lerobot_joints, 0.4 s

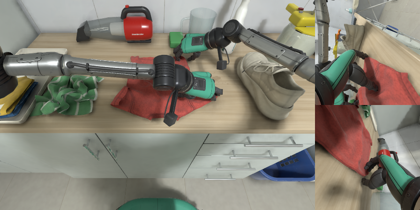R joints 77 35 -74 66 107 -42 -81, 681 -115 898, 50 8 -86, 8 99 14, 29, tips 15 25 124, 23 69 126, 6 69 125, -10 40 66, -22 39 60. L joints 92 22 -101 104 53 -34 -4, 468 -137 898, 52 -10 -85, 10 99 -6, 96, tips 16 12 123, 24 -103 125, 7 -105 126, -10 -40 66, -21 -39 60. Torso joints 247. Base. Head 0 46. Camera 132 0 1291, 60 0 -80, 0 -100 0
{"right_j1.pos": 77.0, "right_j2.pos": 35.4, "right_j3.pos": -74.4, "right_j4.pos": 65.7, "right_j5.pos": 106.6, "right_j6.pos": -42.1, "right_j7.pos": -80.6, "right_grip.pos": 30, "right_thumb_x.pos": 15.0, "right_thumb_y.pos": 24.7, "right_thumb_z.pos": 124.0, "right_index_x.pos": 23.4, "right_index_y.pos": 69.2, "right_index_z.pos": 125.7, "right_middle_x.pos": 6.3, "right_middle_y.pos": 68.6, "right_middle_z.pos": 125.5, "right_ring_x.pos": -9.8, "right_ring_y.pos": 40.3, "right_ring_z.pos": 66.3, "right_little_x.pos": -21.7, "right_little_y.pos": 39.2, "right_little_z.pos": 60.0, "left_j1.pos": 92.0, "left_j2.pos": 21.5, "left_j3.pos": -101.4, "left_j4.pos": 103.8, "left_j5.pos": 52.6, "left_j6.pos": -33.7, "left_j7.pos": -4.0, "left_grip.pos": 100, "left_thumb_x.pos": 15.5, "left_thumb_y.pos": 12.0, "left_thumb_z.pos": 123.0, "left_index_x.pos": 23.8, "left_index_y.pos": -103.0, "left_index_z.pos": 125.2, "left_middle_x.pos": 6.6, "left_middle_y.pos": -104.9, "left_middle_z.pos": 125.6, "left_ring_x.pos": -9.7, "left_ring_y.pos": -40.3, "left_ring_z.pos": 65.8, "left_little_x.pos": -21.5, "left_little_y.pos": -39.1, "left_little_z.pos": 59.8, "t1.pos": 247.0, "forward.pos": 0.0, "left.pos": 0.0, "turn_left.pos": 0.0, "pan.pos": 0.1, "tilt.pos": 45.9}

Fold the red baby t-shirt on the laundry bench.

{"right_j1.pos": 76.2, "right_j2.pos": 34.8, "right_j3.pos": -73.6, "right_j4.pos": 64.9, "right_j5.pos": 107.6, "right_j6.pos": -41.8, "right_j7.pos": -81.7, "right_grip.pos": 11, "right_thumb_x.pos": 15.7, "right_thumb_y.pos": 37.7, "right_thumb_z.pos": 121.4, "right_index_x.pos": 23.4, "right_index_y.pos": 60.6, "right_index_z.pos": 123.5, "right_middle_x.pos": 6.3, "right_middle_y.pos": 60.8, "right_middle_z.pos": 123.3, "right_ring_x.pos": -9.8, "right_ring_y.pos": 40.3, "right_ring_z.pos": 63.3, "right_little_x.pos": -20.5, "right_little_y.pos": 39.2, "right_little_z.pos": 56.9, "left_j1.pos": 92.0, "left_j2.pos": 21.6, "left_j3.pos": -101.4, "left_j4.pos": 103.8, "left_j5.pos": 52.7, "left_j6.pos": -33.7, "left_j7.pos": -4.1, "left_grip.pos": 100, "left_thumb_x.pos": 15.5, "left_thumb_y.pos": 11.3, "left_thumb_z.pos": 123.3, "left_index_x.pos": 23.8, "left_index_y.pos": -104.4, "left_index_z.pos": 125.0, "left_middle_x.pos": 6.5, "left_middle_y.pos": -104.5, "left_middle_z.pos": 125.5, "left_ring_x.pos": -10.3, "left_ring_y.pos": -40.3, "left_ring_z.pos": 65.5, "left_little_x.pos": -21.4, "left_little_y.pos": -39.3, "left_little_z.pos": 59.8, "t1.pos": 246.9, "forward.pos": 0.2, "left.pos": 0.0, "turn_left.pos": 0.0, "pan.pos": 0.1, "tilt.pos": 45.9}
